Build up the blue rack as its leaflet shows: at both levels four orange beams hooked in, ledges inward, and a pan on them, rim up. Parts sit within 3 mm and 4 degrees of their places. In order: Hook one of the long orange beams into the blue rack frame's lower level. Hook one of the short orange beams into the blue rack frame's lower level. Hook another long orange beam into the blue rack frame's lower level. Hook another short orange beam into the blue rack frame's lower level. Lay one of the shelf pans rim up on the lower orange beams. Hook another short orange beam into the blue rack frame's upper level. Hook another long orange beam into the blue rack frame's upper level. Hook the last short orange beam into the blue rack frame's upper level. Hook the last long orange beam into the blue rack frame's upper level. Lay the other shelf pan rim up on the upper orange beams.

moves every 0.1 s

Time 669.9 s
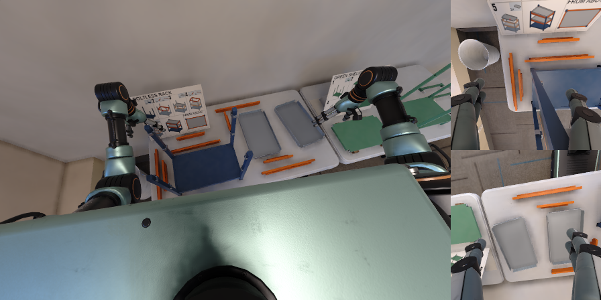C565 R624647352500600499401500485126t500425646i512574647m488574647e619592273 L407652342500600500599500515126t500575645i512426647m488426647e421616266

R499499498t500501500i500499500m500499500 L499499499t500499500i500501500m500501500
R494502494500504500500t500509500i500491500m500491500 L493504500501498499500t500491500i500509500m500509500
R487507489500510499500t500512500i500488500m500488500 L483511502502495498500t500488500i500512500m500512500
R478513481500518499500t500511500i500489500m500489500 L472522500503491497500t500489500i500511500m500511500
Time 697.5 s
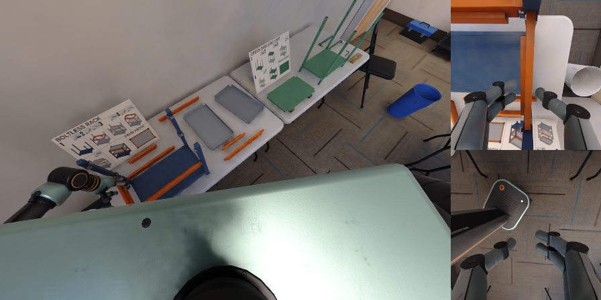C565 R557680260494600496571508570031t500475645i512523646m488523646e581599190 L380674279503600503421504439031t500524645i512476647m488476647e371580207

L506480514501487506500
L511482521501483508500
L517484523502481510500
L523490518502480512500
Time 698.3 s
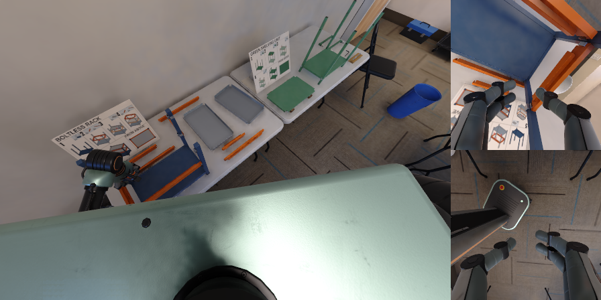C565 R557680260494600496571508570031t500475645i512523646m488523646e581599190 L394667291474596502462491408032t500525645i512476647m488476647e406618211

L518519513498482509500
L514518514498484507500
L509515512498488505500
L504509507499494503500
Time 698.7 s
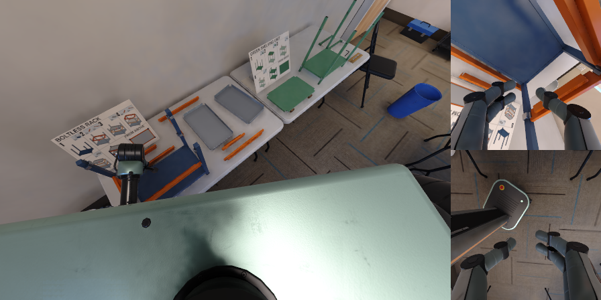C565 R557680260494600496571508570031t500475645i512523646m488523646e580599189 L400674296465593491486485402032t500525645i512476647m488476647e429627222

L501503502
hold
hold
hold
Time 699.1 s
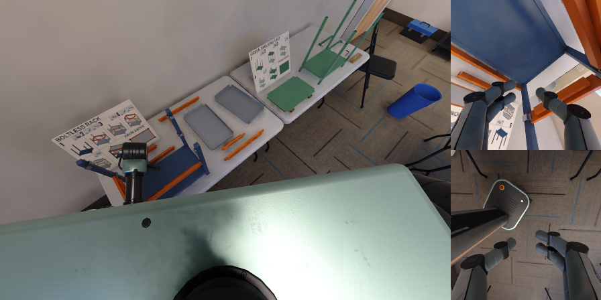C565 R557680260494600496571508570031t500475645i512523646m488523646e581599190 L400675296464593491487485402032t500525645i512476647m488476647e431627224

hold
hold
L500500499
hold
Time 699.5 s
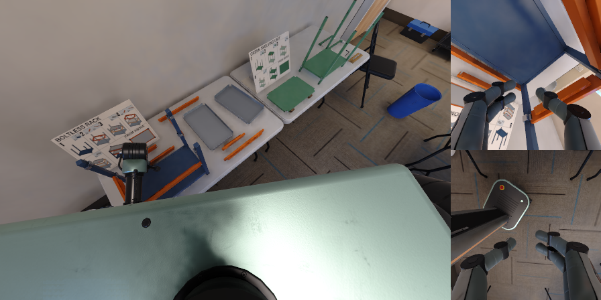C565 R557680260494600496571508570031t500475645i512523646m488523646e581599189 L400675296464593491487485402032t500525645i512476647m488476647e430627223

hold
hold
B503499501
B510497505
B521493511
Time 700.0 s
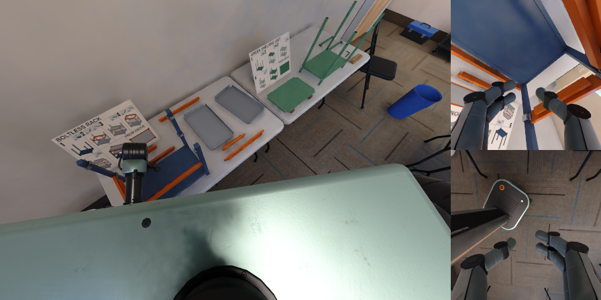C565 R557680261494600496571507570031t500475645i512523646m488523646e581599191 L400675297464593491487486402032t500525645i512476647m488476647e431627225

B532489517
B542486522
B551484526
B556483529
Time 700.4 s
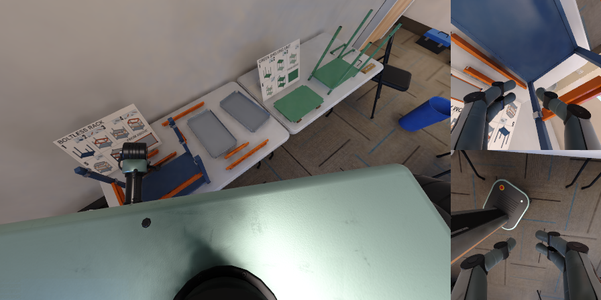C565 R557680261494600496571507570031t500475645i512523646m488523646e580599191 L400675297464593491487485402032t500525645i512476647m488476647e430627224

B561482532
L499500500 B562481533
B560481532
B559482532
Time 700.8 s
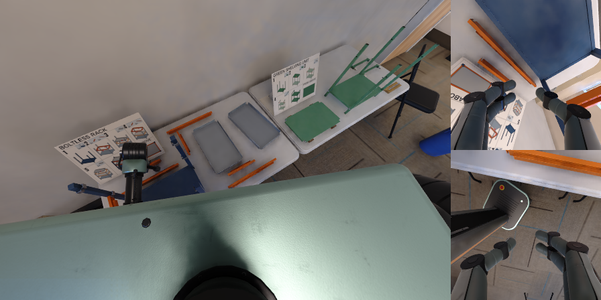C565 R557680260494600496571508570031t500475645i512523646m488523646e581599189 L400675296464593491487485402032t500525645i512476647m488476647e430627223

B553484528
B548485525
B540487521
B530490516
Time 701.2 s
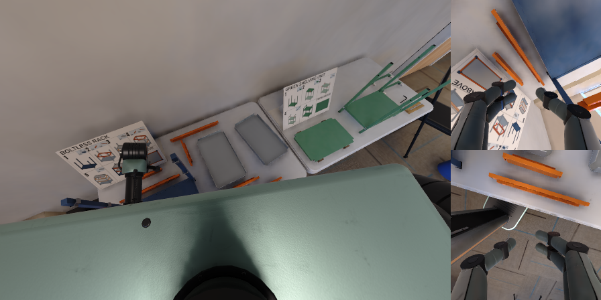C565 R557680260494600495571508570031t500475645i512523646m488523646e580599188 L400675296464593491487485402032t500525645i512476647m488476647e430627222

B519494511
B508497505
hold
hold
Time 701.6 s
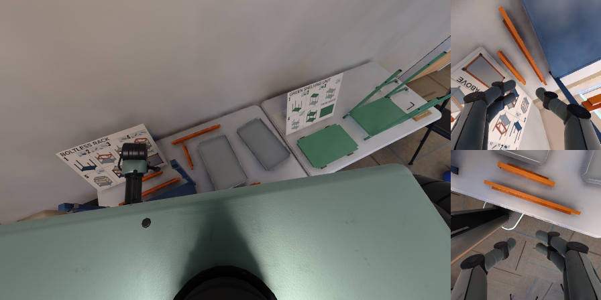C565 R557680259494600495571508570031t500475645i512523646m488523646e581598188 L400675295464593491487485402032t500525645i512476647m488476647e430627221

hold
hold
hold
hold
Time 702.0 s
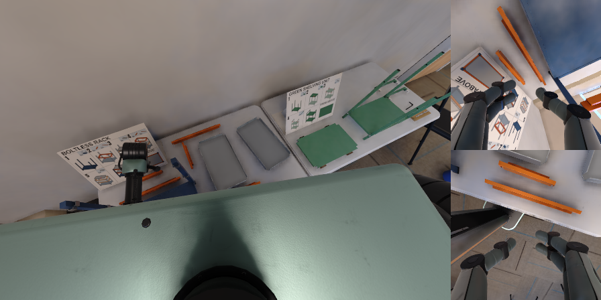C565 R557680260494600496571508570031t500475645i512523646m488523646e581599190 L400675296464593491487485402032t500525645i512476647m488476647e430627223

hold
hold
L496511496500494498500
L492526493500487496500
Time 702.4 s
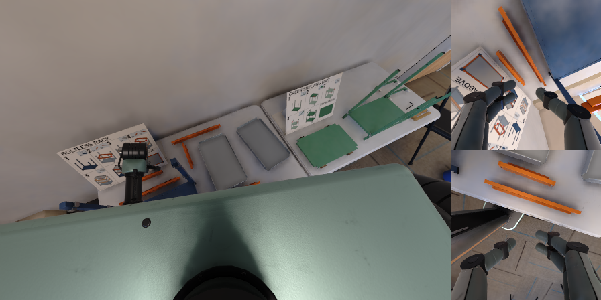C565 R557680260494600496571508570031t500475645i512523646m488523646e580599190 L400677296466593490490485402032t500525645i512476647m488476647e429627224

L487540490500480494500
L484550488500475492500
L482553486501473491500
L484547486502475492500
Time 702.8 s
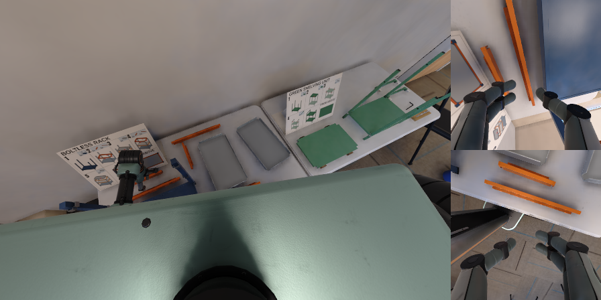C565 R557680260494600496571508570031t500475645i512523646m488523646e581599189 L394698290481596480523484404032t500525645i512476647m488476647e419625226

L488536488502480494500
L492523492502487496500
L496511496502494498500
hold
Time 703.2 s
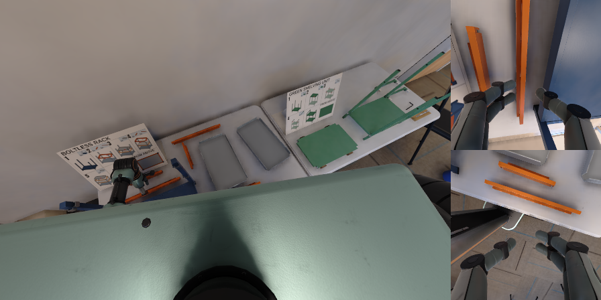C565 R557680260494600496571508570031t500475645i512523646m488523646e581599190 L390710287492597479542484411032t500525645i512476647m488476647e414623228

hold
L501499500500500500500
L501501500
L501510500
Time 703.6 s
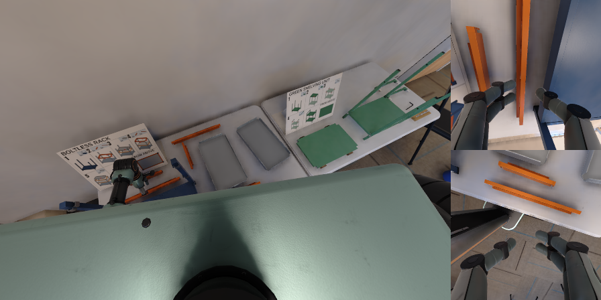C565 R557680260494600496571508570031t500475645i512523646m488523646e581599189 L390710287492598479542484411032t500525645i512476647m488476647e414624228

L500520500
L500528501
L501531501
L501526500
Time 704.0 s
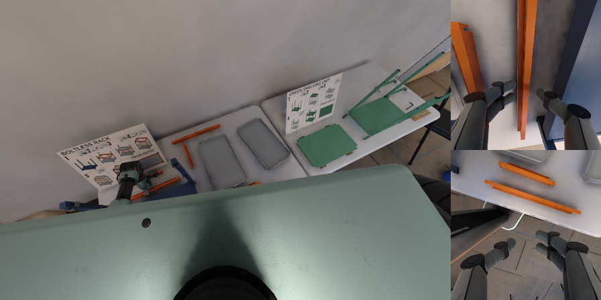C565 R557680260494600496571508570031t500475645i512523646m488523646e581599189 L390722287492597479542484411032t500525645i512476647m488476647e417624235

L500518500
L500509499
L500502499
hold
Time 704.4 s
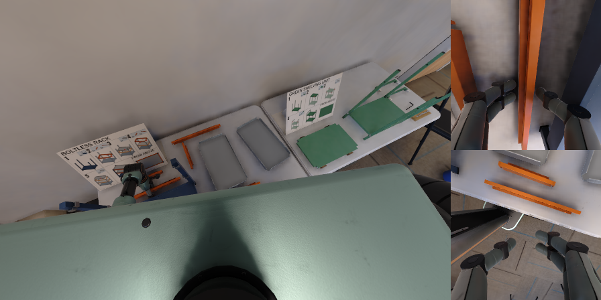C565 R557680260494600496571508570031t500475645i512523646m488523646e581599189 L390727287492598479542484411032t500525645i512476647m488476647e417624239

hold
L500500500t500496500i500505500m500505500
L500501500t500495500
Li500505500m500505500
